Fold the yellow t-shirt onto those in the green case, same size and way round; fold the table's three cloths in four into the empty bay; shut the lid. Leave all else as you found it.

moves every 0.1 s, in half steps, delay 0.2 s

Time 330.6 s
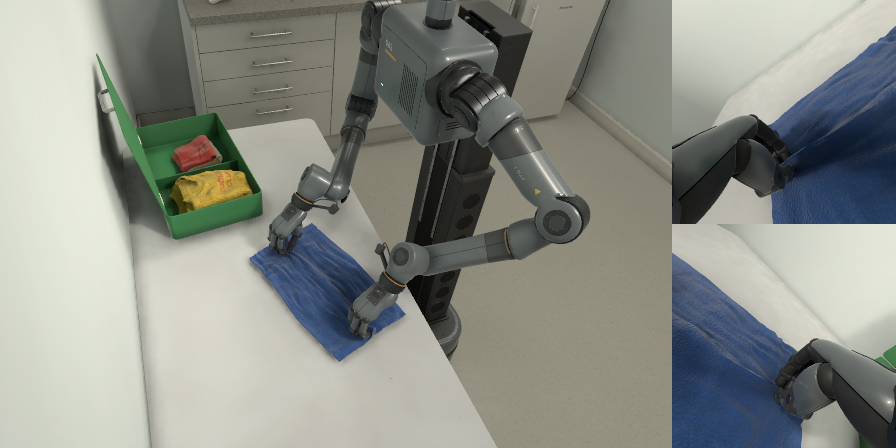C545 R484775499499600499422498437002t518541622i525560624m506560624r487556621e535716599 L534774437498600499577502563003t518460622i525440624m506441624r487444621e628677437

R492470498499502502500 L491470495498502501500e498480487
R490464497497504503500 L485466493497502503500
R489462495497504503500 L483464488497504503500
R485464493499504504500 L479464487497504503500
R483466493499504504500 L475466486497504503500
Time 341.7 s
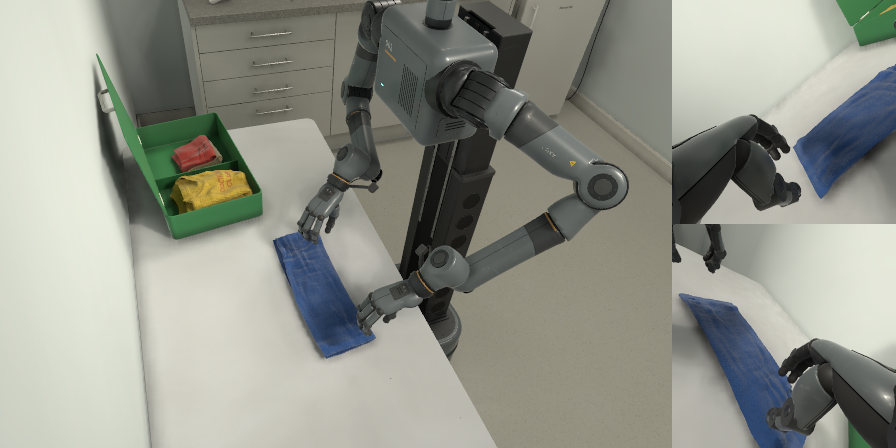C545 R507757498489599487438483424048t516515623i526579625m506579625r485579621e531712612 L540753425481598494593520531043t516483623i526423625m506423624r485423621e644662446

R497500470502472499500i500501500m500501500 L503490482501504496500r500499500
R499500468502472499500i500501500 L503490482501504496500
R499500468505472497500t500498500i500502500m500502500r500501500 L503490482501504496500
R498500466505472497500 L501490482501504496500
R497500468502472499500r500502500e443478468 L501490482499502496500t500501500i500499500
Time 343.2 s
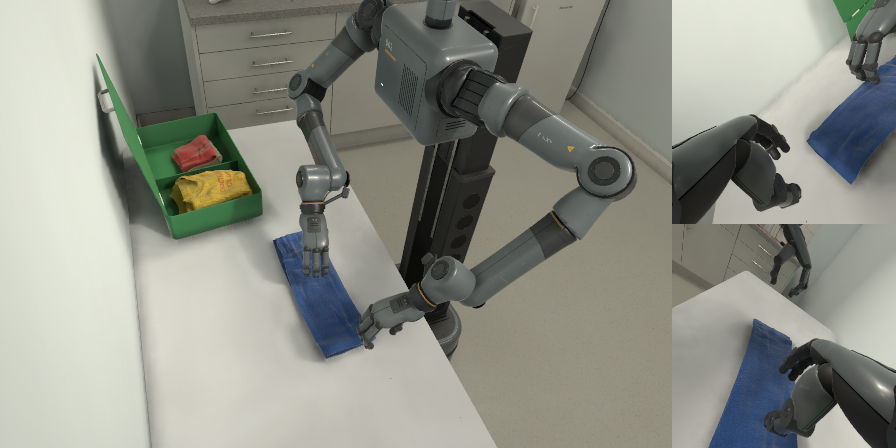C545 R506759473500600496510496401057t517510623i527584625m506584624r484584621e492697587 L541746412491600498597509522046t516484623i526422625m506422624r485422621e636645433

R503522478502476501500 L496498493501500498500
R502520480502480501500 L497498495501500498500
R503514484500484500500 L497498495501500498500
R501510490500488500500
L498498499
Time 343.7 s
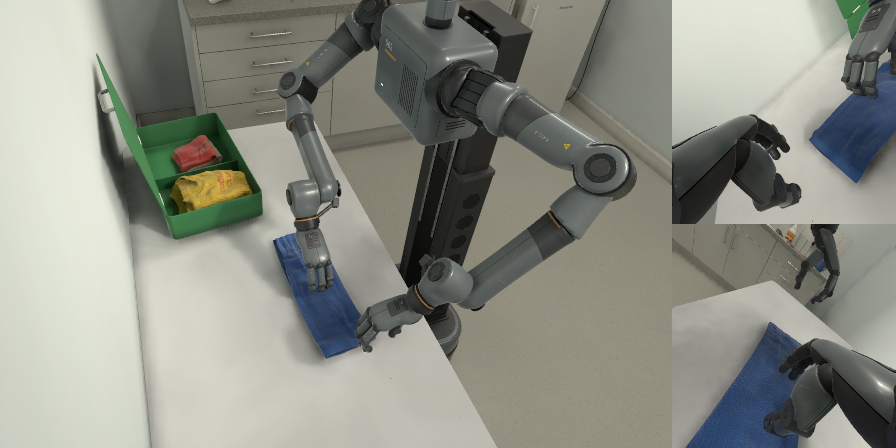C545 R506765467500600498533498406060t517509623i527585625m506585624r484585621e487690574 L540745410494600499597507522046t516484623i526422625m506422624r485422621e632642430

hold
R502500501500500500500
hold
hold
R501506498500504500500
R503514497502506501500
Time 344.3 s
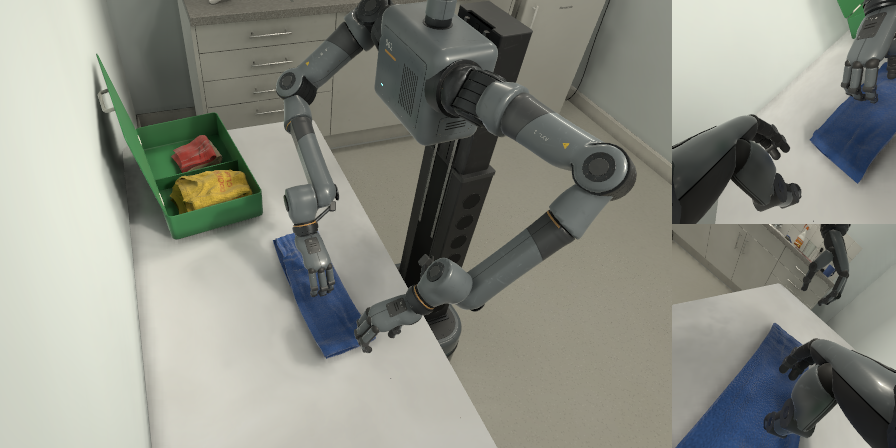C545 R507766465501600498538498407060t517509623i527585625m506585624r484585621e487688571 L540745410494600499597506522046t516484623i526422625m506422624r485422621e632642430

R503518497502506501500
R501520498
R500522500
R499520502
R500516500
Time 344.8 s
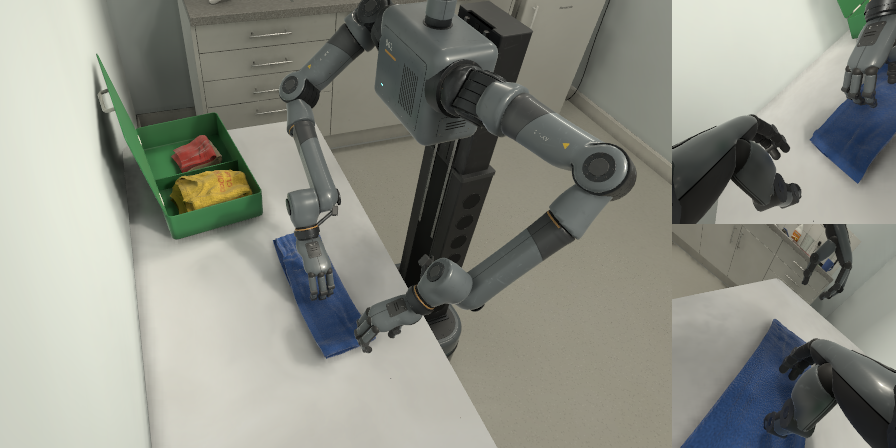C545 R507770464500600499534499406060t517509623i527585625m506585624r484585621e489691570 L540745410494600499597506522046t516484623i526422625m506422624r485422621e632642430

R500512500
R500510500
R502506501
R500504500
hold
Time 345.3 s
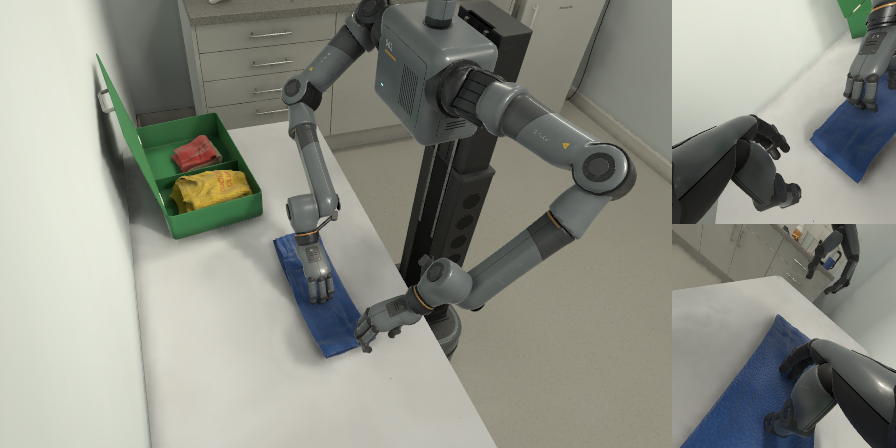C545 R507774464500600499534499406060t517509623i527585625m506585624r484585621e490692569 L540745410494600499597506522046t516484623i526422625m506422624r485422621e632642430

hold
R499504502m500501500
R499506502
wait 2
Rt500502500i500498500m500498500r500498500
Rt500507500i500496500r501494500
Rt501515499i499492500m500496500
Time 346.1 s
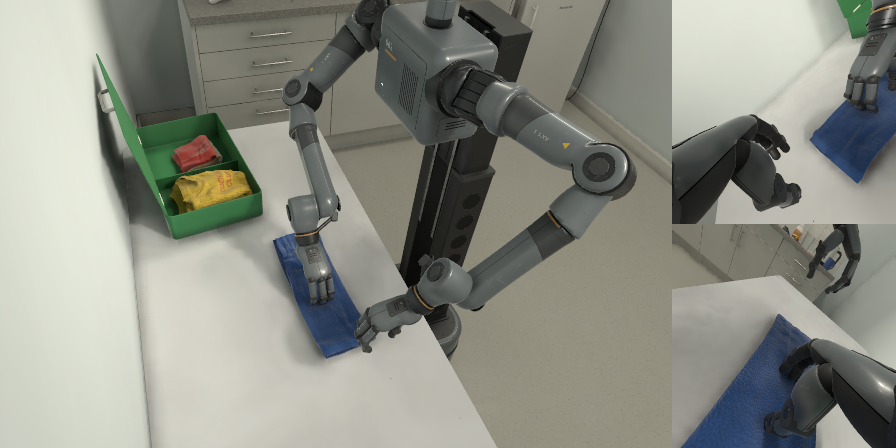C545 R507774464500600499534499406060t517509623i527585625m506585624r484585621e491692569 L540745410494600499597506522046t516484623i526422625m506422624r485422621e632642430

Rt501521498i499489500m500494500r500495500
Rt501518498i499489499m500494500r500496500
Ri499491499m500493500r501494500
Rt500504499r501493500
Rt500498501i500499500r500496500
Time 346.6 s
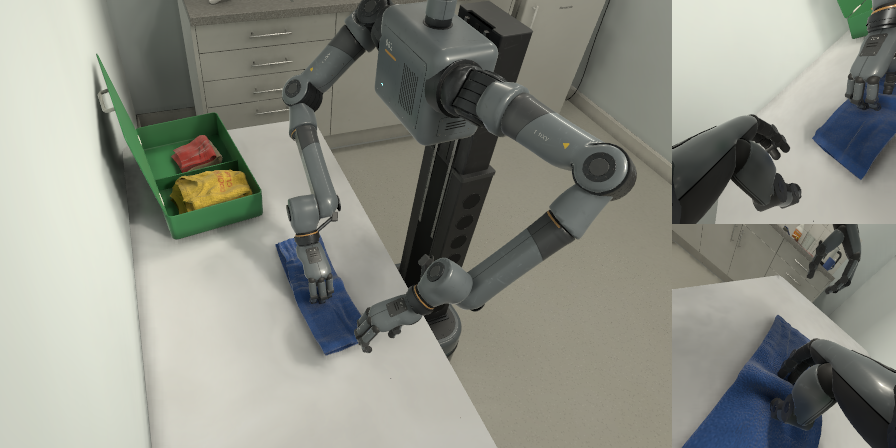C545 R507774464500600499535499406030t518529622i526573624m506578624r485577621e491692569 L540745410494600499597506522046t516484623i526422625m506422624r485422621e632642430

Rt499491502i500503501m500501501r500502500
Rt499487502i501506501m500503501r500505500
Rt499487501i501506500
Rt500489501i501506500
Rt500492500m500502500
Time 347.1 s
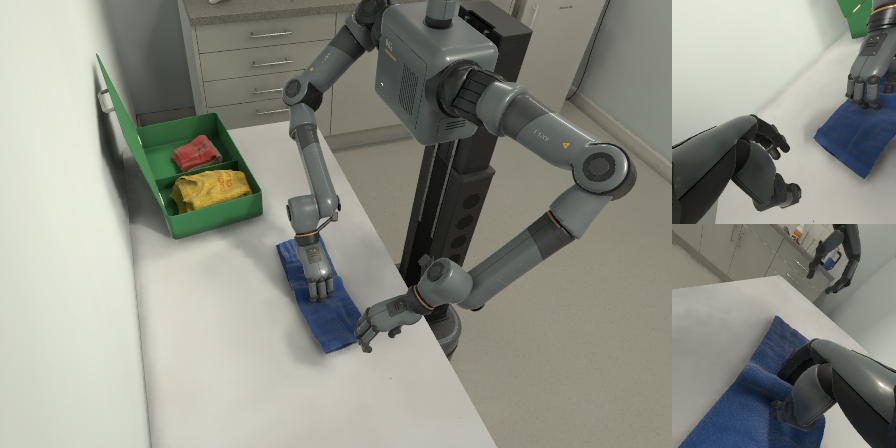C545 R507774464500600499535499406036t517522623i526574625m506576624r485576621e491692569 L540745410494600499597506522046t516484623i526422625m506422624r485422621e632642430

Rt500494500m500502500
Rt500501500i500499500m500498500r500497500
Rt500506500m500499500r500495500
Rt501513499i500495500m500497500
Rt501519497i499491499m500496499
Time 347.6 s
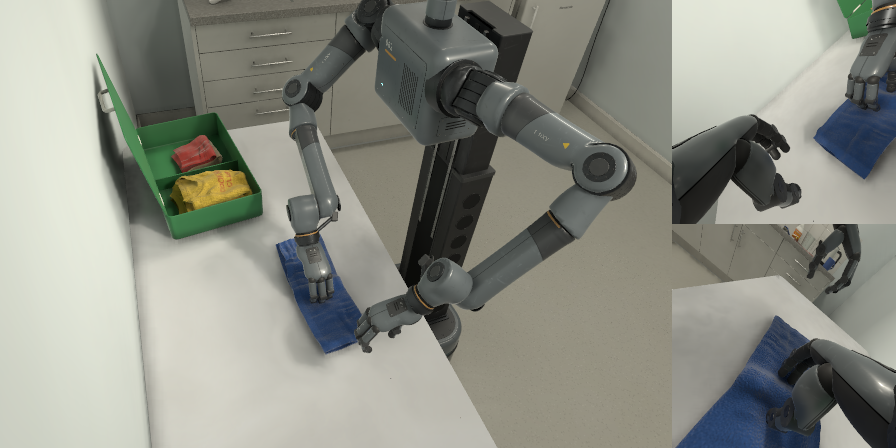C545 R507774464500600499535499406045t517515623i526577624m506576624r485576621e491692569 L540745410494600499597506522046t516484623i526422625m506422624r485422621e632642430

Rt502518497i499490499m500494499r500497500
Rt501513497i499491498m500494499r500496500
Rt501509498i499493499m500494500r500495500
Rt500507498i499493499m500494500r500495500
Rt501507498
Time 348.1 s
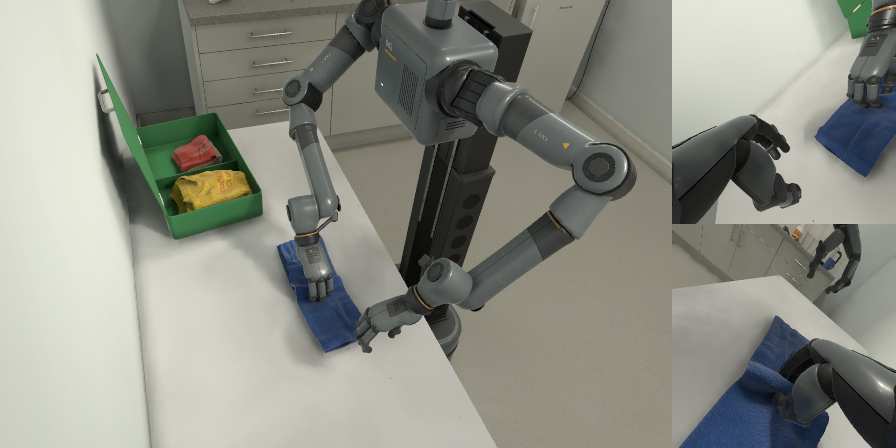C545 R507774464500600499535499406018t518535621i525568623m506570623r485569621e491692569 L540745410494600499597506522046t516484623i526422625m506422624r485422621e632642430

Rt501508498i499493498m500495499r500496500
Rt501509498i499492498m500495499
Rm500495499
Rm500495499r500498500
Rt502510497i499492498m500494499
Rr500498500
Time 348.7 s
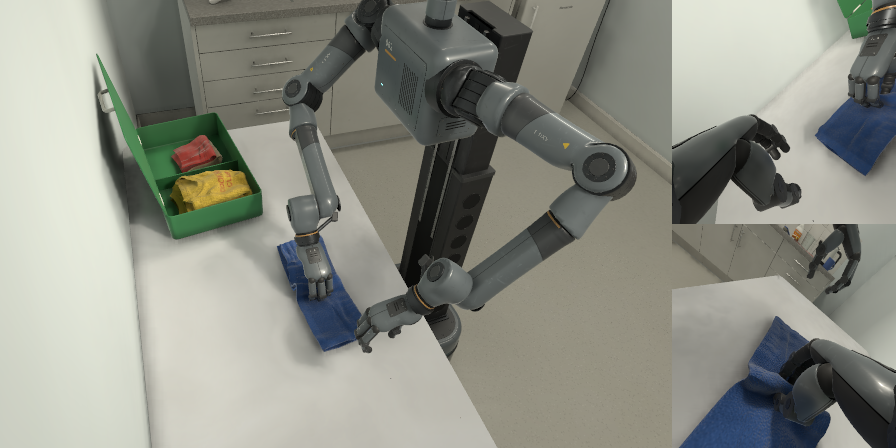C545 R507774464500600499535499406015t516535621i525566624m506567624r486563621e491692569 L540745410494600499597506522046t516484623i526422625m506422624r485422621e632642430

Ri499491498
hold
Rt502511497m500494498r500499500
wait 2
Ri499491498r500498499
hold
Rm500494498
Rt503510497i499492498m500495499
Rr500498500
